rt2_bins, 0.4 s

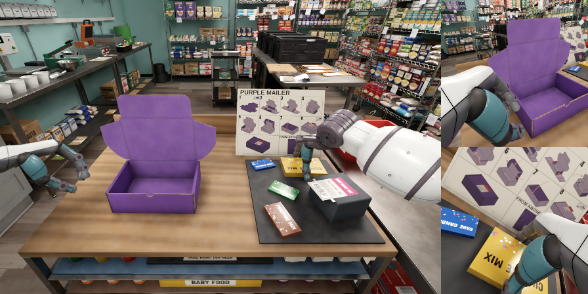R 887 -309 25, 2 0 -100, 100 -5 2, 112, tips 21 -5 152, 30 128 154, 6 127 154. L 669 383 141, 5 -52 -85, -97 19 -17, 25, tips 21 -35 153, 29 -81 154, 6 -81 155. Base. Head 0 31. Camera 226 0 514, 85 0 -52, 0 -100 0

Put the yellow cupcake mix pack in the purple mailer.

0 128 128 128 128 128 128 52 128 126 129 128 123 129 128 125 129 128 128 128 128 128 128 201 128 128 128 128 128 128 128 128 128 128 128 128 128 128
